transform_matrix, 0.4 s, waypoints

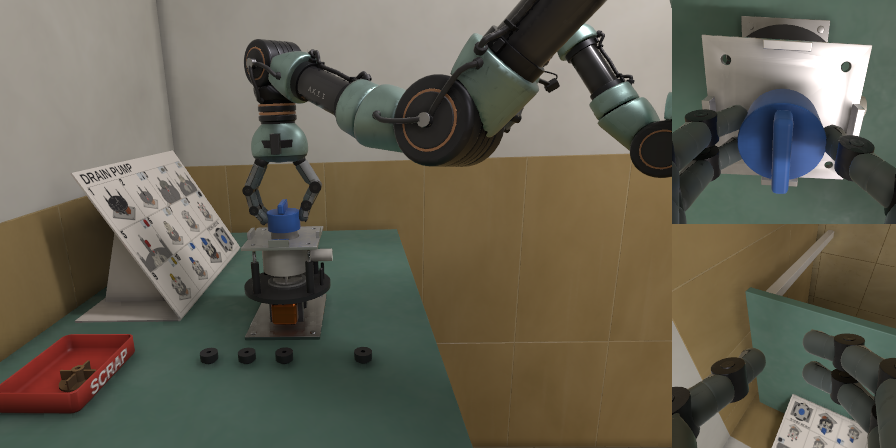R 506 -232 311, 54 0 -84, -68 58 -44, 24, tips 0 -21 145, 12 20 146, -12 20 146. L 588 297 187, 1 -1 -100, -72 -70 0, 46, tips 0 32 145, 12 -31 147, -12 -31 146. Base. Camera -8 730 349, 71 -66 -24, -68 -73 -3
right matrix: -0.492 -0.682 0.541 0.506 -0.812 0.584 -0.003 -0.232 -0.314 -0.440 -0.841 0.311; gripper: 0.024; thumb: 0.000 -0.021 0.145; index: 0.012 0.020 0.146; middle: -0.012 0.020 0.146
left matrix: 0.696 -0.718 0.010 0.588 -0.718 -0.696 -0.009 0.297 0.013 -0.001 -1.000 0.187; gripper: 0.046; thumb: 0.000 0.032 0.145; index: 0.012 -0.031 0.147; middle: -0.012 -0.031 0.146
base: 0.000 0.000 0.000

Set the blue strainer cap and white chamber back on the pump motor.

right matrix: -0.493 -0.682 0.541 0.506 -0.812 0.584 -0.003 -0.232 -0.314 -0.441 -0.841 0.312; thumb: 0.000 -0.022 0.145; index: 0.012 0.021 0.146
left matrix: 0.696 -0.718 0.011 0.589 -0.718 -0.696 -0.009 0.299 0.014 -0.001 -1.000 0.187; gripper: 0.031; thumb: 0.000 0.000 0.133; index: 0.012 -0.005 0.139; middle: -0.012 -0.005 0.138
